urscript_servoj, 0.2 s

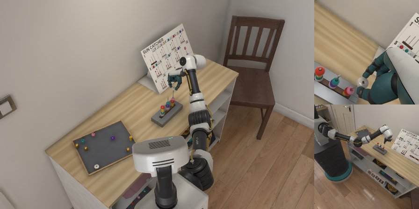R joints 66 53 56 57 -96 -29, 527 -607 988, -2 13 -99, 99 15 0, 10, tips 15 28 125, 15 62 126, 7 45 63, -10 43 56, -22 42 51. Torso joints 257. Base. Camera -227 303 2063, 48 -50 -72, -72 -70 0
servoj([1.1458, 0.9294, 0.9691, 1.0017, -1.6725, -0.5013])
rq_move(228)
set_thumb([0.015, 0.028, 0.125])
set_index([0.015, 0.062, 0.126])
set_middle([0.007, 0.045, 0.063])
set_ring([-0.010, 0.043, 0.056])
set_little([-0.022, 0.042, 0.051])
set_torso([0.257])
set_base([0.000, 0.000, 0.0000])

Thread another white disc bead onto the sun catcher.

servoj([1.0940, 0.9382, 0.9847, 1.0330, -1.6392, -0.4985])
rq_move(255)
set_thumb([0.016, 0.038, 0.122])
set_index([0.017, 0.053, 0.123])
set_little([-0.021, 0.041, 0.051])
set_base([0.000, 0.000, -0.0002])
